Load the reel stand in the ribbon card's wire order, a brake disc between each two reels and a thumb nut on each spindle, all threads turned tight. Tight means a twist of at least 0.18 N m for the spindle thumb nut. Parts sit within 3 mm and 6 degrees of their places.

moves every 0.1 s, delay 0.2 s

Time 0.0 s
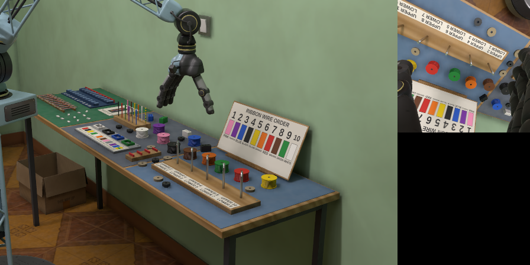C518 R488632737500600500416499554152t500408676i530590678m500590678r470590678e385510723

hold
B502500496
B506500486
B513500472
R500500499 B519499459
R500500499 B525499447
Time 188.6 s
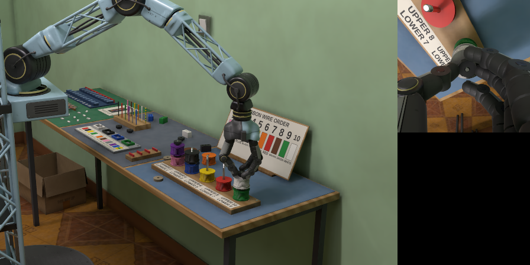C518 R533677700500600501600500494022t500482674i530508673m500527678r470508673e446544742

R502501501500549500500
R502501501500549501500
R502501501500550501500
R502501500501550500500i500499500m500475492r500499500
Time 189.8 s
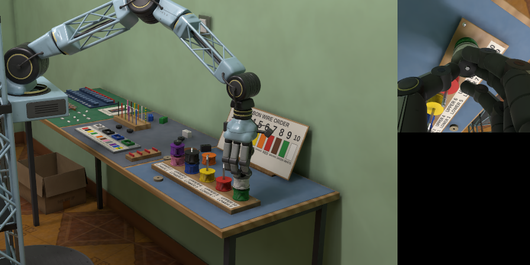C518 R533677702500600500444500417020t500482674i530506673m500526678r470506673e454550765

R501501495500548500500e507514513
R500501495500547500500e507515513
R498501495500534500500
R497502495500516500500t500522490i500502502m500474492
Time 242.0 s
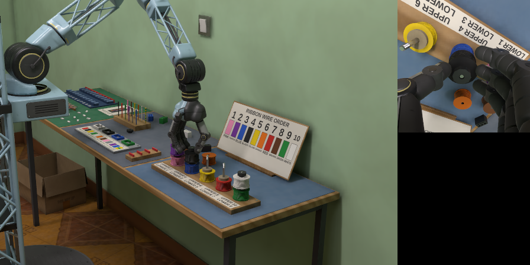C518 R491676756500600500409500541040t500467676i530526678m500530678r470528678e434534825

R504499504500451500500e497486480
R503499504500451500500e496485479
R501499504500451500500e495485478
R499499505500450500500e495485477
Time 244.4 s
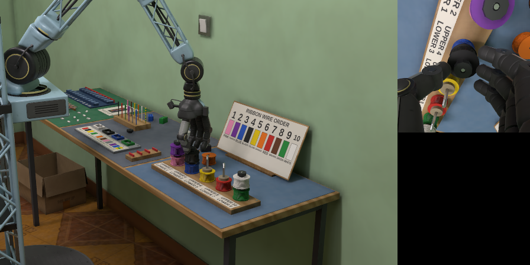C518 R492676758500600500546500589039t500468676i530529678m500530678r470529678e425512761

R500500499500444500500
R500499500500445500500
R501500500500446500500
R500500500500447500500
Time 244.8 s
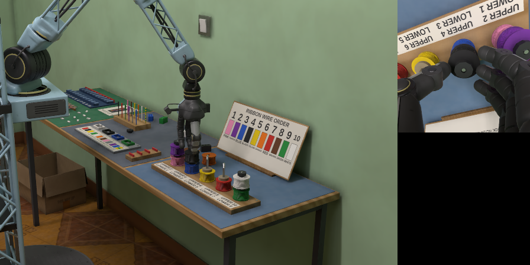C518 R492676758500600500477500597039t500468676i530529678m500530678r470529678e423514749

R500500500500447500500
R500500500500448500500
R500501501500448500500
R500500500500460500500
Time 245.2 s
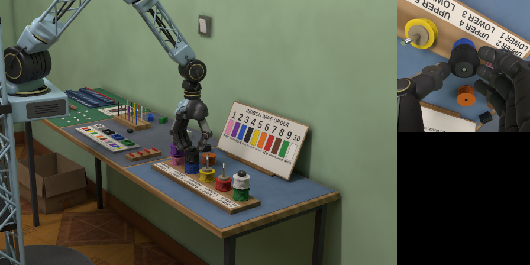C518 R493676758500600500410500543039t500468676i530529678m500530678r470529678e421516738

R500500500500480500500
hold
R500500501
hold
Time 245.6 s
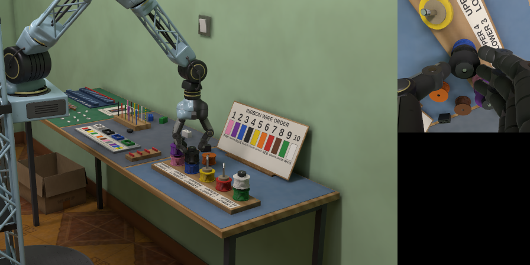C518 R493676758500600500400500498039t500468676i530529678m500530678r470529678e421520729

R500500501t500503500i500497500m500497500r500497500
R501501502500501500500t500506500i500493500m500494500r500493500
Rt500509500i500490500m500491500r500490500
Rt500504500i500495500m500496500r500495500
R500500500t500504500i500495500m500501500r500495500
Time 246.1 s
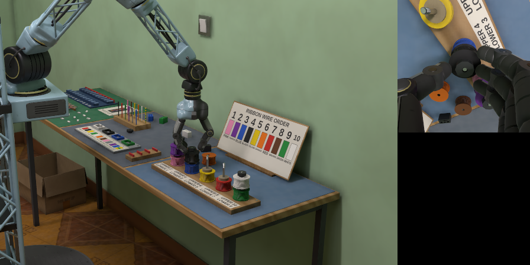C518 R493676759500600500400500499034t500470675i530527678m500528678r470527678e421520730

Rt500504500i500498500m500502500
R501501500500512500500t500505499i500497499m500496499r500497499
R501500500500532500500t500515494i500493497m500489497r500493497
R501500499500547500500t500518492i500491496m500486496r500491496
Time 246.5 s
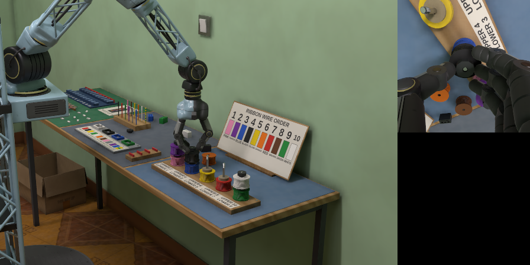C518 R493676759500600500400500499028t500476675i530520678m500527678r470520678e421520730

R500500499500553500500t500519492i500492497r500492497
R499499498500554500500t500519492i500493498m500485496r500493498
R498499499500554500500t500519492m500484496
R497499500500554500500t500517493r500498500
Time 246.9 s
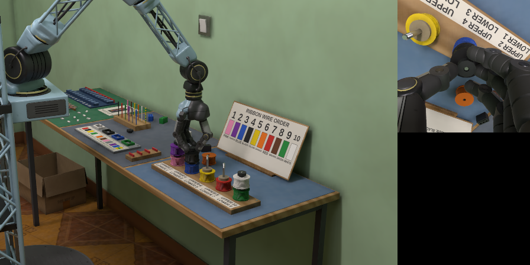C518 R494676759500600500417500555023t500480674i530512675m500526678r470512675e423517738

R497499500500555500500t500515494i500500501m500485496r500500501
R497499501500556500500t500512495i500502501m500486496r500502501
R497500501500556500500t500510497i500503502m500488497r500503502e504494533
R498500502500556500500t500509497i500504501m500489497r500504501
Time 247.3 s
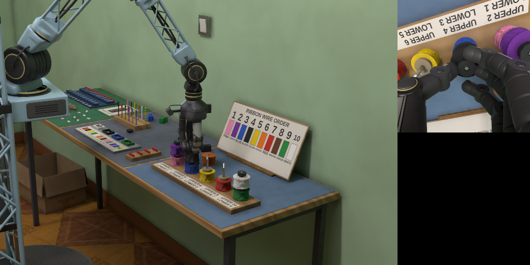C518 R494676757500600500481500598022t500480674i530508674m500526678r470508674e424514749

R498499502500556500500t500508497i500504501m500490497
R498500502500556500500t500508497i500503501m500492498r500503501
R498500502500556500500t500507498i500502501
R498500503500557500500
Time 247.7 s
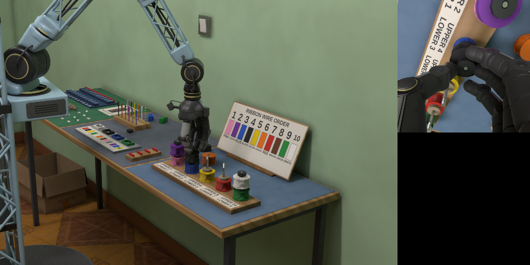C518 R493676757500600500559500581023t500478675i530512675m500525678r470512676e425512761

R499500503500557500500t500509497
R499500503500556500500t500509497
R500501504501556500500t500508497
R500501504501556500500
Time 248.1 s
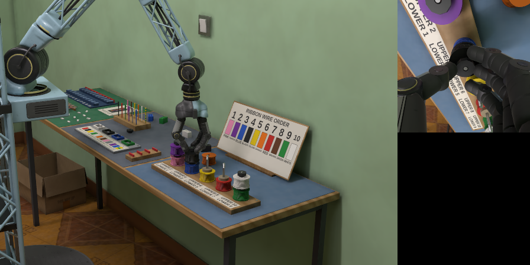C518 R492676757500600500599500512024t500478675i530513676m500525678r470513676e426512773

R501500503500556500500r500501500
R501500503500555500500t500507498
R501501503500554500500
R502501503500554500500
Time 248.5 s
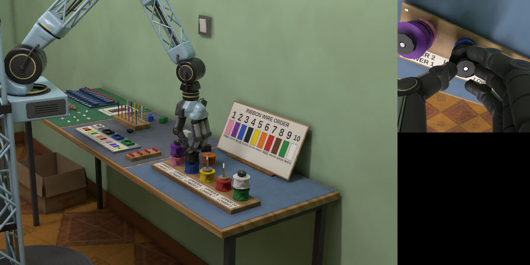C518 R491676758500600500577500436024t500478675i530513676m500525679r470513676e428514784

R502501503500554500500
R502501502500553500500t500508497m500491497r500499500
R502501501500552500500
R502501501500551500500
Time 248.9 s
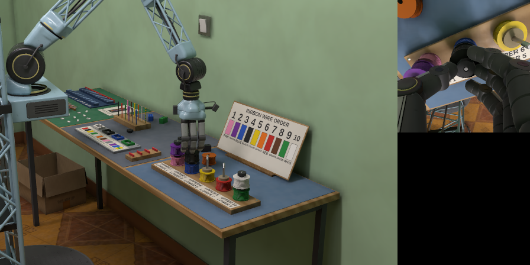C518 R492676759500600500508500400024t500478675i530513676m500526679r470514676e429517796

R502501501500550500500
R502501500500549501500
R501501500500549501500
R501501500500549500500
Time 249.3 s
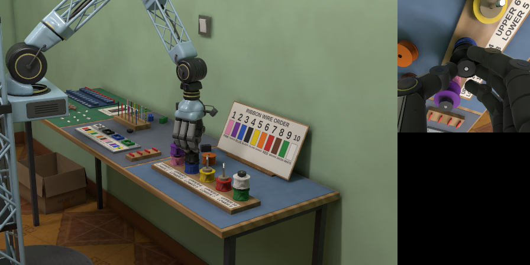C518 R492676759500600500438500421023t500479675i530513676m500526678r470513676e431521808

R500501499500549500500e503517526
R500501499500548500500
R500501499500547500500
R499501498500547500500t500508498i500499500m500490498
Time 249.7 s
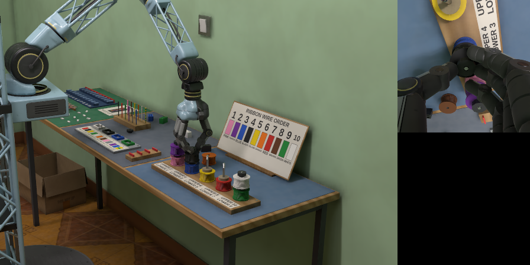C518 R493676759500600500404500473023t500479675i530513676m500525678r470513676e432528819

R499501499500546500500
R499501499500532501500t500509497m500491498
Rt500508497m500492498
R498501500500502500500t500507498i500501501m500493498
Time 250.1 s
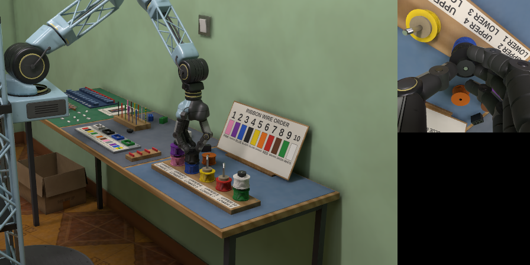C518 R494676759500600500409501541023t500478675i530513676m500525678r470513676e433535827

R498501500500500500500t500506498r500501500
hold
Rt500506498i500501500m500494498
Rt500504499
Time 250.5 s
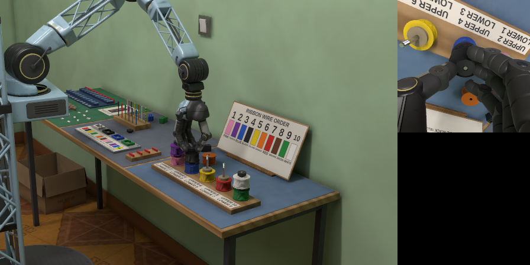C518 R494676759500600500419501558023t500478676i530513677m500524679r470513676e434536829

Rt500502499m500498499
Rt500499500m500500501
Rm500501500
Ri500501500m500501500r500501500
R499501500500500500500t500499500i500502500m500502500r500502500
R499501500500499500500t500498500i500503500m500503500r500503500
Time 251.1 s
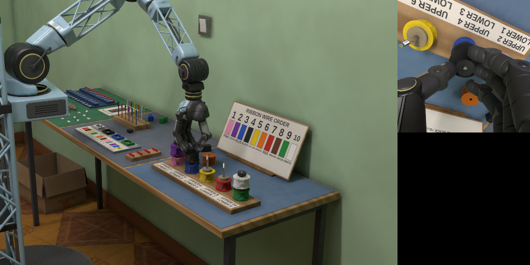C518 R494676759500600500419500558025t500476676i530514677m500525679r470514676e434536829

R498501500500485500500t500494500i500508501m500507500r500508501
R498500500500467500500t500490500i500513501m500511500r500512501e499489488
R499499500500456500500m500511500r500511501
R500499501500453500500t500497500m500509500r500508501
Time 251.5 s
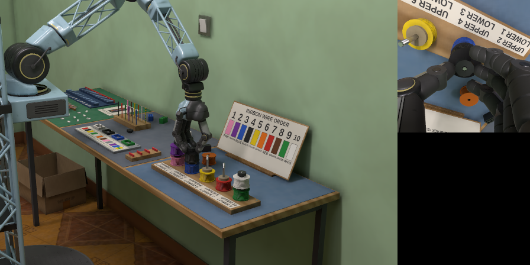C518 R493676759500600500414500552029t500474676i530518677m500526678r470517677e434535827

R500499500500453500500m500501500
R499499500500453500500m500496500
R499499500500452500500i500501500m500494500
R499499499500451499500m500494500
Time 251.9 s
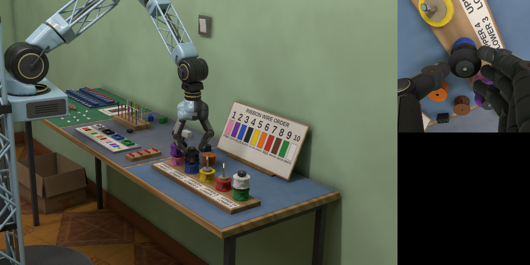C518 R493676759500600500401500488047t500467676i530528678m500537678r470528678e433529819

R500499499500451499500
R500498499500451500500
R500499500500450500500
R500499500500449500500
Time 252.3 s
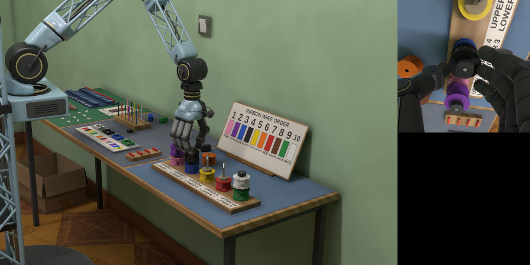C518 R493676758500600500433500426039t500468676i530529678m500530678r470529678e431522809

R500499500500448500500
R500500500500448500500
R499500500500447500500
R499499499500447500500
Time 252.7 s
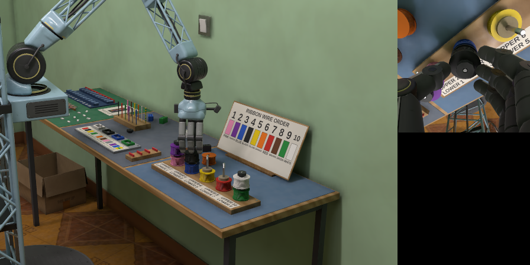C518 R493676759500600500501500400039t500468676i530529678m500530678r470529678e430517798

R500499500500446500500
R500500500500445500500e496495476
R500500499500445500500
R499500499500444500500
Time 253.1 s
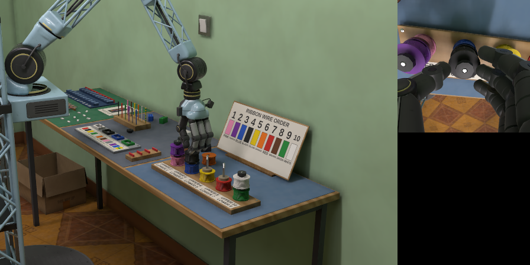C518 R492676759500600500564500423039t500468676i530529678m500530678r470529678e428514786

R500499499500444500500
R500500499500444500500
R500500500500444500500
R500500500500444500500
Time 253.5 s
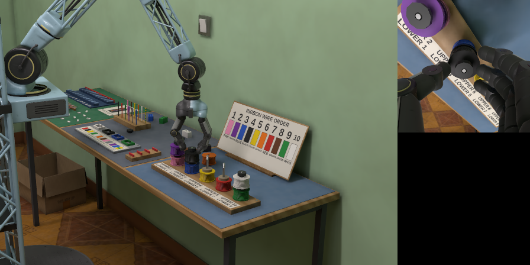C518 R492676758500600500600500504038t500468676i530529678m500530678r470529678e426512775

R500500499500445500500
R500500499500445500500
R500500499500444500500
R500500500499444500500
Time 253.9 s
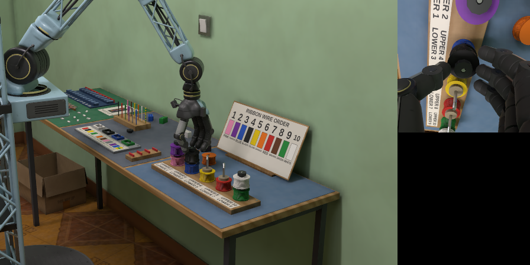C518 R492676758500600500565500576038t500468676i530529678m500530678r470529678e425512764

R501500500499444500500
R501500500500445501500
R500500500500446501500
R500500500500446500500
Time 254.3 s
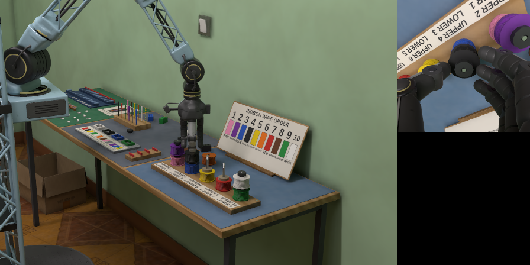C518 R493676758500600499489501599038t500468676i530529678m500530678r470529678e424513752

R500500501500447500500
R500500500500447500500
R500500500500448500500
R500500500500451500500
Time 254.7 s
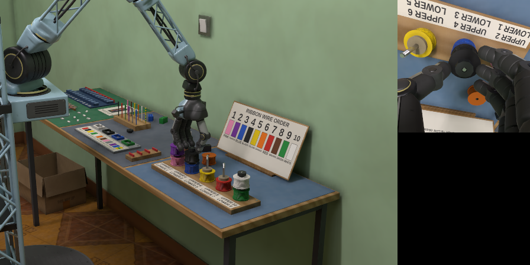C518 R493676758500600500421500562038t500468676i530529678m500530678r470529678e422516741

R500500500500468500500
R500500500500487500500
hold
hold
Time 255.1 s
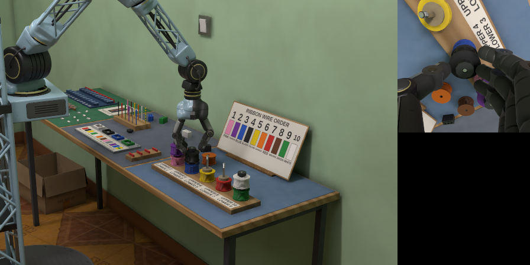C518 R493676758500600500400500504038t500468676i530529678m500530678r470529678e421519731

R500501501t500502500i500498500m500499500r500499500
R501502503500501500500t500505500i500495500m500495500r500495500
Rt500508500i500492500m500492500r500492500
Rt500511500i500490500m500490500r500489500
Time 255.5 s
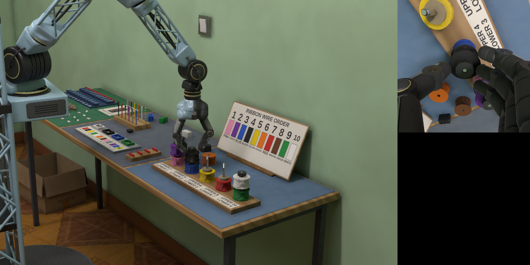C518 R493676758500600500400500499038t500468676i530529678m500529678r470529678e421519731

Rt500505500i500498500m500499500r500498500
Rt500505498i500499499m500497499r500499499
Rt500513493i500495497m500492496r500496497
R500500500500504500500t500523488i500489495m500485494r500489495
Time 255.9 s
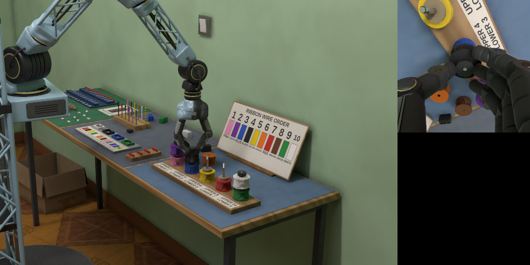C518 R493676759500600500400500499025t500476676i530521678m500525679r470520678e421520731

R500500499501522500500t500523488i500489495m500484494r500489495
R500499499501541500500t500524489i500490497m500481494r500490497
R499499499500551500500t500522490m500479494
R499499500500554500500
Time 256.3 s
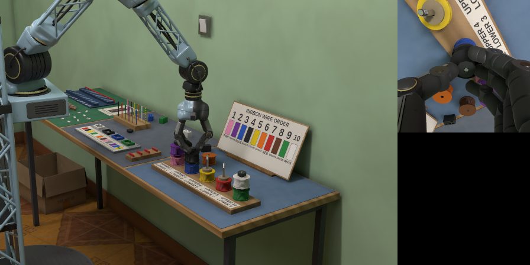C518 R493677759500600500401500512022t500481673i530513674m500526678r470513674e422519732

R498499500500555500500t500522491i500498500m500477493r500498500
R498499500500555500500
R498500501500555500500i500498500m500476492r500498500
R498500501500556500500t500523490m500475492
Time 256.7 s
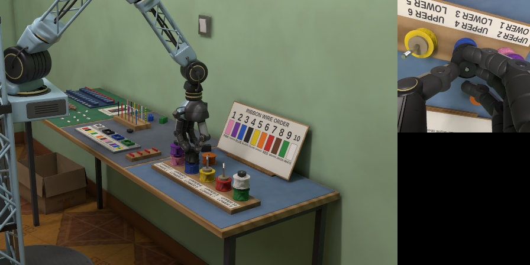C518 R494676758500600500436500577021t500482673i530507673m500526678r470507673e423516743

R498500502500557500500i500498500m500474492r500498500
R499500502500557500500
R499500503500557500500
R499500503500557500500t500522490
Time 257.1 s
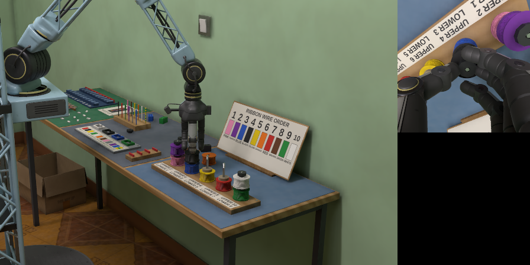C518 R493676757500600500511500599021t500482674i530505673m500527679r470505673e424513753

R500501503500557500500
R500501503500557500500t500520491i500501501m500476492r500501501
R501500503500557500500t500519492i500502501r500502501
R501501503500557500500
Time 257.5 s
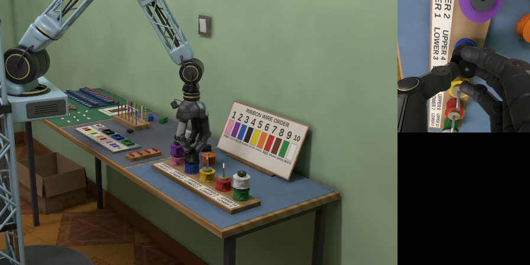C518 R492676757500600501574500567021t500482674i530504673m500526679r470504673e425512765

R502501503500557500500t500518492m500477492
R502501503500557500500
R502501502500557500500i500501500r500501500e505506536
R502501502500556500500
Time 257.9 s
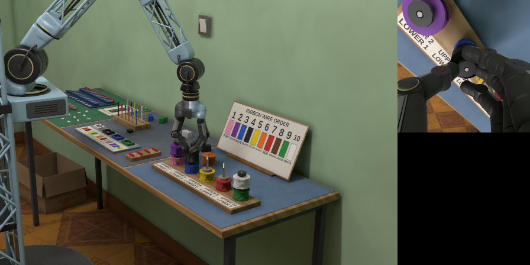C518 R491676758500600501598500482021t500481675i530506674m500526679r470506673e427513776

R502501502499555500500
R502501501500555500500
R502501501500555500500
R502501501500554500500t500520492i500499500m500476492r500499500
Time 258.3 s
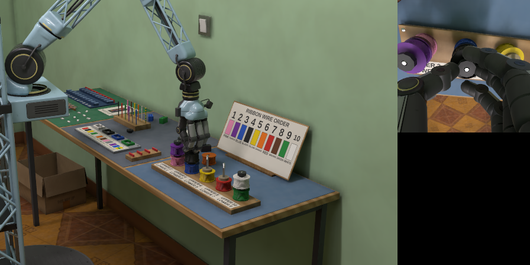C518 R491676759500600500555500416021t500481675i530507674m500526679r470507673e428515790

R502502500500553501500
R501502500500553500500
R501502500500552500500
R500502500500551500500t500518492m500479493
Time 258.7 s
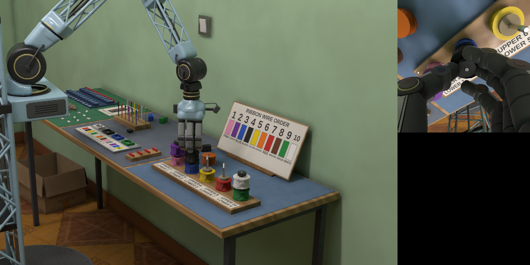C518 R492676759500600500481500402021t500482675i530506674m500526679r470506673e430519802

R500502499501550500500t500517493i500501500r500501500
R500502499501550500500t500516494i500501501m500477493r500501501
R499502500500550501500
R499502500500549501500t500516494i500501501m500478493r500501501
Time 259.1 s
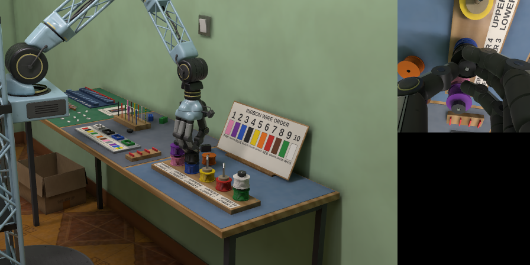C518 R493676759500600500420500440021t500482675i530506674m500526679r470506673e431524813

R499502500500549500500t500515494
R499502500501548500500t500514494i500501500m500479493r500501500
R498502500500547500500i500502500m500482494r500502500
R498502499500541500500t500513495m500480494r500502501
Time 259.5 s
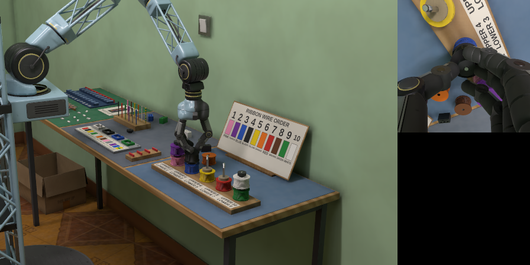C518 R494676759500600500400500506022t500481675i530507675m500526679r470507674e433531822

R497502498500525501500m500482494
Rt500514494i500499500
hold
R496502498500501500500
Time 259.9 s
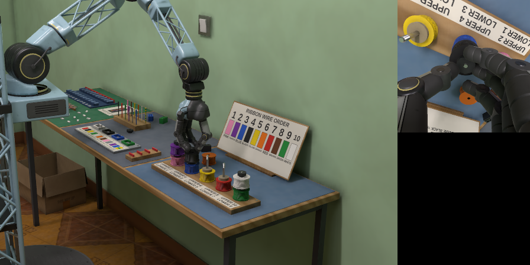C518 R494676759500600500417500556019t500481675i530508674m500523679r470509675e434536829

hold
hold
Rt500509497m500489497
R496502497500502501500t500502499m500497499
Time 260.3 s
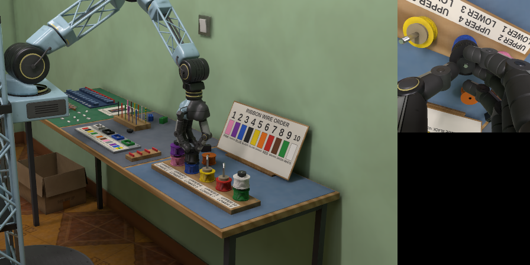C518 R494676759500600500418500557019t500481675i530508674m500523679r470510675e434536829

Rt500499500i500501500m500501500
Rr500501500
Ri500502500m500501500r500502500
R497501498500501500500t500500499i500502500m500501500
Rt500498499i500504500m500504500r500505500e501502502
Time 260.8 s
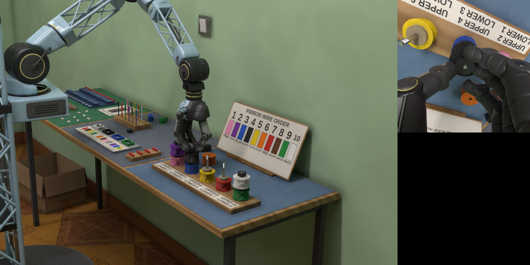C518 R494676759500600500418500558023t500478676i530508674m500524679r470510675e434537829

R498500500500498500500t500493499i500513502m500508500r500512501
R501491505500484500500t500489500i500518503m500512500r500517502
R505482513500468500500t500484500i500519503m500516499r500518502
R513483529500457500500i500517502m500512499r500516501
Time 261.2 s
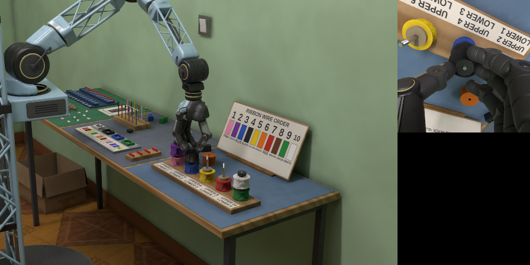C518 R494676759500600500417500555032t500474675i530516675m500529678r470518676e434537829

R521493544500454500500t500489500i500515501m500509500r500514501
R526504552500452500500t500490501i500514501m500508501r500513501
R525513552500452500500t500491500i500512500m500507500r500511500e500506508
R521526545500452500500t500494500m500504500r500507500
